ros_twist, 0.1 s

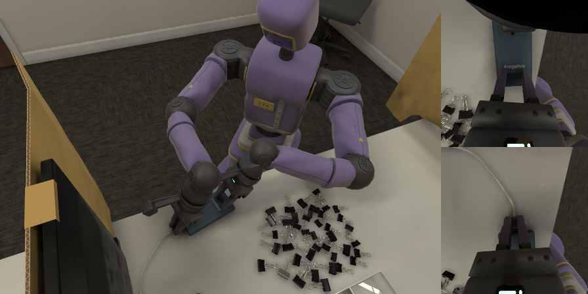R 558 -96 19, 39 -25 -89, -55 -84 0, 11. L 452 -23 30, 38 -35 -86, -68 -73 0, 26. Camera 753 74 668, -57 -21 -80, -39 92 4

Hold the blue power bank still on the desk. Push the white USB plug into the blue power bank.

right_twist: {linear: {x: -0.019, y: 0.008, z: 0.000}, angular: {x: 0.00, y: 0.00, z: 0.00}}
right_gripper: {position: 0.000}
left_twist: {linear: {x: 0.000, y: 0.000, z: 0.000}, angular: {x: 0.00, y: 0.00, z: 0.00}}
left_gripper: {position: 0.026}
